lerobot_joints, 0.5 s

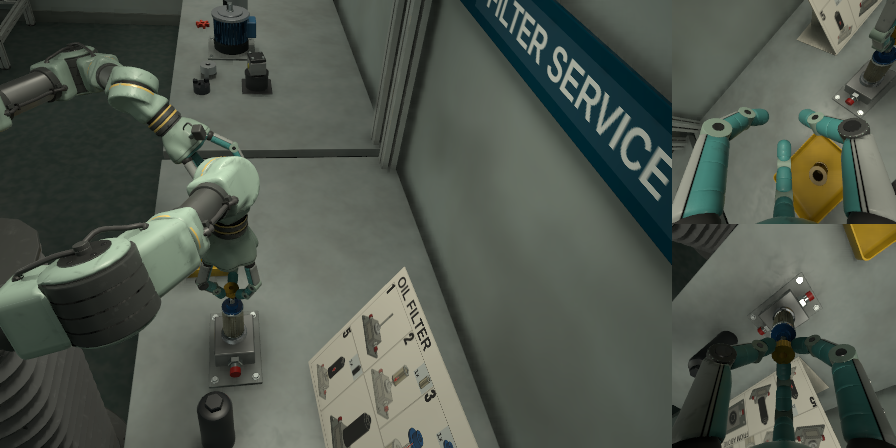R joints 110 6 -112 80 -93 89 -160, 524 11 187, -1 0 -100, 93 36 -1, 20, tips 0 -18 145, 16 9 145, -15 8 145. L joints 73 62 -60 129 -142 82 -71, 533 229 251, 68 -30 -67, -41 -91 0, 40, tips 0 28 147, 25 -14 147, -24 -14 146. Torso joints 351. Base. Camera 521 -607 931, 20 70 -68, 98 -19 10
{"right_j1.pos": 109.6, "right_j2.pos": 6.3, "right_j3.pos": -112.3, "right_j4.pos": 80.5, "right_j5.pos": -92.6, "right_j6.pos": 89.0, "right_j7.pos": -160.5, "right_grip.pos": 14, "right_thumb_x.pos": 0.0, "right_thumb_y.pos": -18.5, "right_thumb_z.pos": 144.8, "right_index_x.pos": 15.8, "right_index_y.pos": 8.8, "right_index_z.pos": 144.6, "right_middle_x.pos": -15.3, "right_middle_y.pos": 8.4, "right_middle_z.pos": 145.0, "left_j1.pos": 72.8, "left_j2.pos": 62.5, "left_j3.pos": -60.2, "left_j4.pos": 129.2, "left_j5.pos": -142.2, "left_j6.pos": 82.0, "left_j7.pos": -71.1, "left_grip.pos": 28, "left_thumb_x.pos": 0.0, "left_thumb_y.pos": 27.9, "left_thumb_z.pos": 146.8, "left_index_x.pos": 24.5, "left_index_y.pos": -14.2, "left_index_z.pos": 146.8, "left_middle_x.pos": -24.4, "left_middle_y.pos": -13.9, "left_middle_z.pos": 146.3, "t1.pos": 351.1, "forward.pos": 0.0, "left.pos": 0.0, "turn_left.pos": 0.0}

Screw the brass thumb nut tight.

{"right_j1.pos": 109.3, "right_j2.pos": 6.4, "right_j3.pos": -112.4, "right_j4.pos": 80.6, "right_j5.pos": -92.9, "right_j6.pos": 88.6, "right_j7.pos": -160.1, "right_grip.pos": 4, "right_thumb_x.pos": -1.0, "right_thumb_y.pos": -4.6, "right_thumb_z.pos": 137.9, "right_index_x.pos": 1.8, "right_index_y.pos": 0.8, "right_index_z.pos": 136.6, "right_middle_x.pos": 3.6, "right_middle_y.pos": -2.5, "right_middle_z.pos": 133.1, "left_j1.pos": 73.0, "left_j2.pos": 62.2, "left_j3.pos": -60.2, "left_j4.pos": 129.2, "left_j5.pos": -142.3, "left_j6.pos": 82.3, "left_j7.pos": -71.0, "left_grip.pos": 29, "left_thumb_x.pos": 0.0, "left_thumb_y.pos": 28.3, "left_thumb_z.pos": 146.7, "left_index_x.pos": 25.6, "left_index_y.pos": -14.5, "left_index_z.pos": 146.8, "left_middle_x.pos": -24.5, "left_middle_y.pos": -13.8, "left_middle_z.pos": 146.2, "t1.pos": 351.1, "forward.pos": 0.0, "left.pos": 0.1, "turn_left.pos": 0.0}
